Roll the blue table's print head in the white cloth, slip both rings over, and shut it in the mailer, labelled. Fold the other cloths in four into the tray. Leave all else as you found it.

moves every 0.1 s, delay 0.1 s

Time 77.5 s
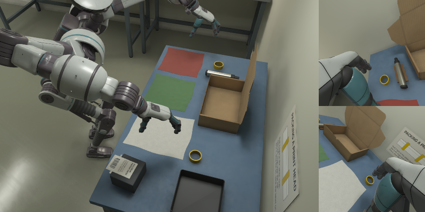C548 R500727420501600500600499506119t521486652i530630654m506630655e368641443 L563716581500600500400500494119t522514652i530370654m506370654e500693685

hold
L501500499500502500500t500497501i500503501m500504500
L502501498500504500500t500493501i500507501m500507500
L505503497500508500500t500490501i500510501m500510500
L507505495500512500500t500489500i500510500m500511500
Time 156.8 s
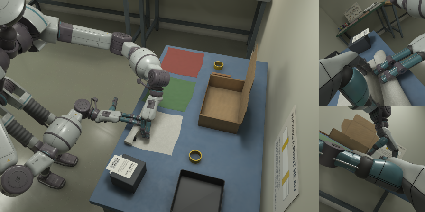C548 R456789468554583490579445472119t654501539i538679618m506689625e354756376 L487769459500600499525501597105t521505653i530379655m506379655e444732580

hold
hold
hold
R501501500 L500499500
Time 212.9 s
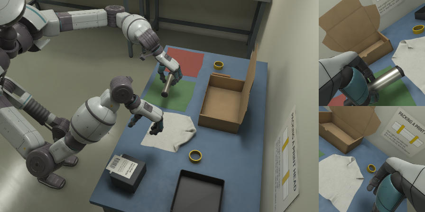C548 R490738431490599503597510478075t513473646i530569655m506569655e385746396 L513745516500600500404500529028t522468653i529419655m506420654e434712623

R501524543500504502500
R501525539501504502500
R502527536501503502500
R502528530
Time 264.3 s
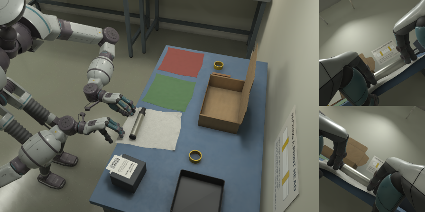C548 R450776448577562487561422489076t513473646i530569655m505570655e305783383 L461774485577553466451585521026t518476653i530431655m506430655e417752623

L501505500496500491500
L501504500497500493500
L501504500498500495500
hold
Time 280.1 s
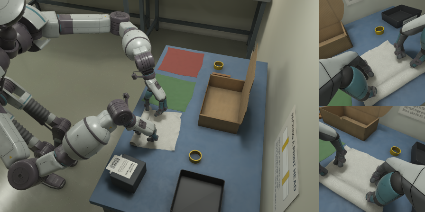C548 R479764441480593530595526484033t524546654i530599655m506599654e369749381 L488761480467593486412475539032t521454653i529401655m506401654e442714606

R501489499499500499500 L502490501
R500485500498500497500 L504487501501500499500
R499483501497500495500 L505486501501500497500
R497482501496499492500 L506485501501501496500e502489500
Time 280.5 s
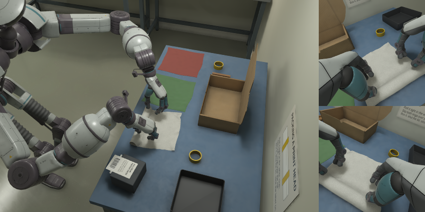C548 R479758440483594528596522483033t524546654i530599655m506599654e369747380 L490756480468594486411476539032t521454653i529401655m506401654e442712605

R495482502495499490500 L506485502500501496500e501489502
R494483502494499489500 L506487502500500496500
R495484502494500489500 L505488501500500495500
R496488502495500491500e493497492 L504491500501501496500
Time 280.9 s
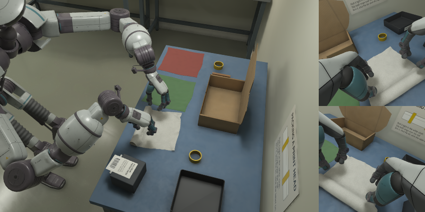C548 R478751441497598520598506483033t524546654i530599655m506599654e366746377 L492751481474596487410481539032t521454653i529401655m506401654e443708606

R498492501497500494500 L503493500
R499496500 L502497500500500499500
hold
R500500500500500500500
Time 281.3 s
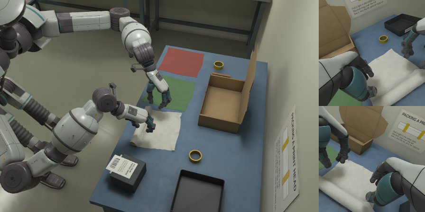C548 R477749441502598518599501483033t524546654i530599655m506599654e365745376 L493749481476596487410483540032t521454653i529401655m506401654e443707606

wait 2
R500500500t501500500i500502500
Rt523509497i501518499m500509502
Rt549529485i504546490m500528504
Rt556549466i506564475m500565490
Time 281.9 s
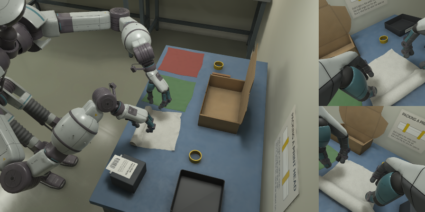C548 R477749441502598518599501483037t538550653i530610654m506605656e365745376 L493749481476596487410483540032t521454653i529401655m506401654e443707606

Rt534561451i506555468m500569478
Rt503555452i504531476m500551475
Rt493533469i502512488m500526480
Rt491514487i501505495m500512488
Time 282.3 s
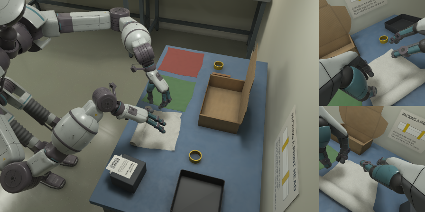C548 R477749441502598518599501483038t583618599i537674623m506680635e365745376 L493749481476596487410483540032t521454653i529401655m506401654e443707606

Rt491506497m500507493
Rt520488498
Rt526486496
Rt526486496m500501498
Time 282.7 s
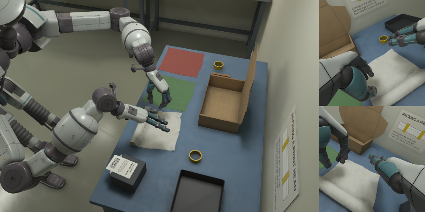C548 R477749441502598518599501483042t586621592i537677620m506690626e365745376 L493749481476596487410483540032t521454653i529401655m506401654e443707606

Rt524484494m500503496
Rt522482494m500504495
Rt520481493
Rt519479492
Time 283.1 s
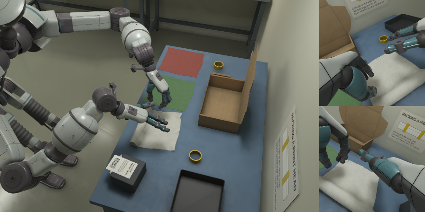C548 R477749441502598518599501483064t618600584i537677620m506692623e365745376 L493749481476596487410483540032t521454653i529401655m506401654e443707606

Rt518477491m501500500
Rt517475490
Rt515475489
Rt513474488
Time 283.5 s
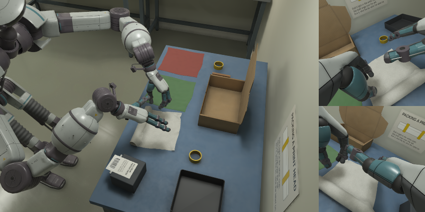C548 R477749441502598518599501483092t640573573i537677620m507693622e365745376 L493749481476596487410483540032t521454653i529401655m506401654e443707606

Rt511474487
Rt508473487
Rt506472487 Lt500506500i500508500m500508500
R498503503499500498500t503471487 L501499500t500520500i500509500m500509500
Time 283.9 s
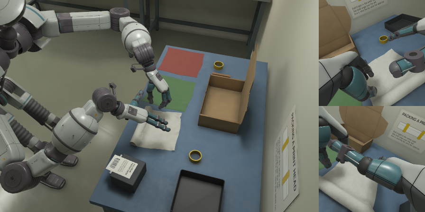C548 R477749441502598518599501483119t653540558i537677620m507693622e365745376 L493749481476596487410483540032t521454653i529401655m506401654e443707606

R495506507498501497500t501471486 L503499500501500499500t500523500i500504500m500504500
R489513513496503494500t500476488 L505498500502500499500t500521500i500496500m500496500
R484518519495505491500t499484490 L508497500502501499500t500515500i500491500m500491500
R479525525493506488500t499491495 L510496500502501499500t500512500i500489500m500489500
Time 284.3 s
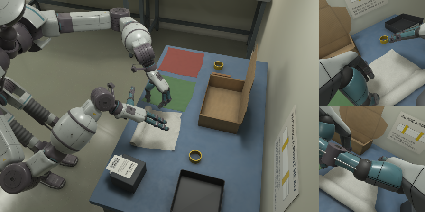C548 R475753444509599514598494480119t656510543i537677620m507693622e361750376 L495749481477597489410483540052t521478653i529405655m506405654e443707605

R478526527493507487500 L512495500503500499500t500512500i500489500m500489500
R477527528493506487500 L511496499503501498500t501512500i500489500m500489500
R479526526493506487500e485525511 L510496498502503498500t501512500i500489500m500489500
R482524522494505489500e487522510 L507498496502506497500t500511500i500489500m500489500
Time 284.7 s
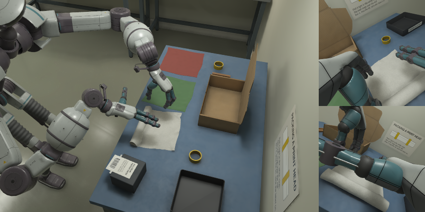C548 R467763454527596503593475473119t655505541i537677620m507693622e355761380 L499747481479597493410483540081t521493653i529391655m506391655e445705602

R486522518495503490500e488519509 L506497494501509496500t500510500i500490500m500490500
R489520514497501492500e488517507 L503500491500512494500
R491517511498501494500e488514505 L502499490499514493500
R493516509498501494500e489512505 L500499489500516493500
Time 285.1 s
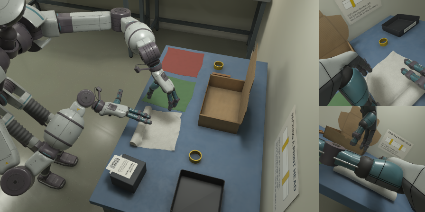C548 R462771461540592496587461471119t655505541i537677620m507693622e350768383 L501747478484599496416488552104t521504653i530379655m506380655e445705600

R493516509498500494500 L500499490500516494500
R493517509498500494500 L499500489499517494500
R493516509498500494500t499496498 L500500489499516493500
R493516509498500494500 L500500490499516494500e501500497
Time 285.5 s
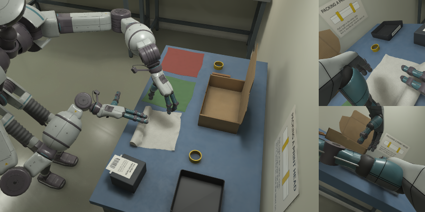C548 R459777464547588493583453471119t655505541i537677620m507693622e345773385 L502746474492600499429495570105t521505653i530379655m506379655e445706599

R493515508499500495500 L500500491500514494500
R494512506499500496500 L500499493499512495500
R496508505499500497500 L500500494499508497500
R498505503 L501500498500504499500
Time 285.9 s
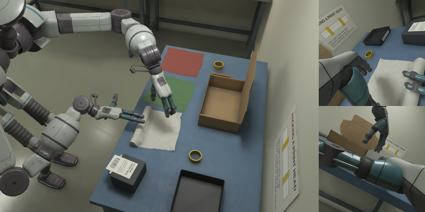C548 R457782467553584491580447472119t654501539i537677620m507693622e341776386 L502746471500600499443501582105t521505653i530379655m506379655e446706598

L500500499500502499500
hold
hold
hold
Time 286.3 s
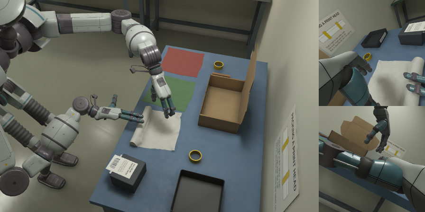C548 R457783467553584490580446472119t654501539i537677620m507693622e341777387 L502746470501600499446502584105t521505653i530379655m506379655e446706598

L499501499500502500500
R500501500 L497502497500505500500
R500503500 L494503494500510500500
R500504500 L492504491500514500500
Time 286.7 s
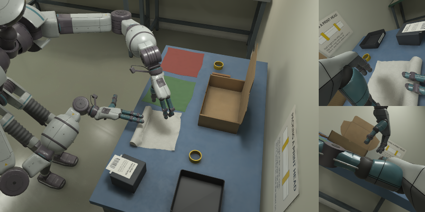C548 R457784467553584490580446472119t654501539i537677620m507693622e341777387 L501747469501600499451502587105t521505653i530379655m506379655e446707597

R500504500e500499499 L490505490500517500500
R501504500e500499499 L489505489500518500500
R501505500e499500500 L489505489500518501500
R500505500e498501501 L489505489500518501500
